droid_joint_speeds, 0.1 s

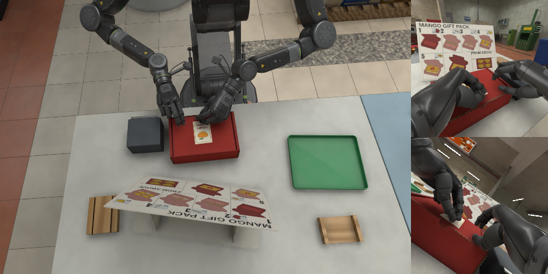R joints 22 54 -53 115 -44 -37 96, 505 -190 97, 72 18 -67, 65 17 75, 21, tips 15 30 124, 23 65 126, 6 66 125, -10 41 66, -21 39 59. L joints 51 21 -74 96 13 -37 90, 496 -118 91, 9 -69 -72, -96 14 -25, 0, tips 15 -42 123, 24 -50 125, 5 -49 125, -10 -41 60, -22 -41 55. Torso joints 311. Base. Camera 925 -102 894, -40 0 -92, 7 100 -3

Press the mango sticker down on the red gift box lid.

[0.00, 0.00, 0.00, 0.00, 0.00, 0.00, 0.00, 0.74, 0.000, 0.000, 0.000, 0.000, 0.000, 0.000, 0.000, 0.000, 0.000, 0.000, 0.000, 0.000, 0.000, 0.000, 0.000, -0.01, 0.13, 0.01, 0.08, 0.05, 0.04, -0.03, 1.00, 0.000, 0.000, 0.000, 0.000, 0.000, 0.000, 0.000, 0.000, 0.000, 0.000, 0.000, 0.000, 0.000, 0.000, 0.000, 0.000, 0.000, 0.000, 0.00]
